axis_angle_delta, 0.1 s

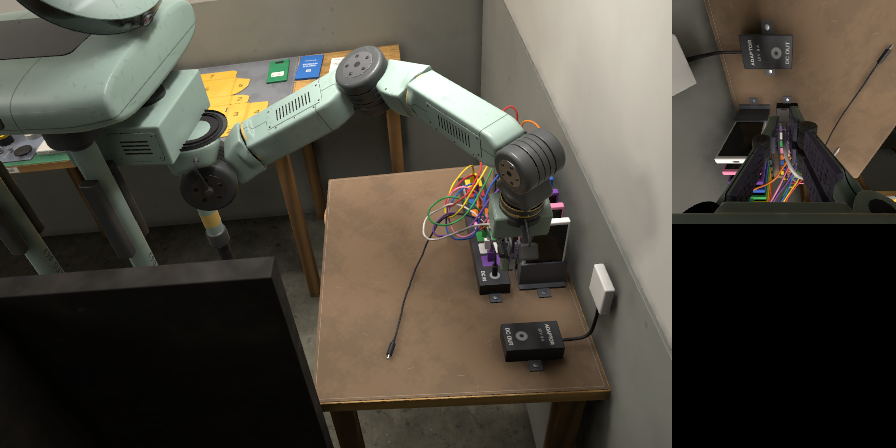R 796 -119 946, -3 24 -97, -99 -13 0, 12. Base. Camera 720 -829 1665, -22 72 -66, 97 17 -15

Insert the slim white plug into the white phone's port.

position: 0.8 2.8 4.5; rotation: 0.98 0.21 0.02 2.1; gripper: 0.0
base: 0.0 0.0 0.0
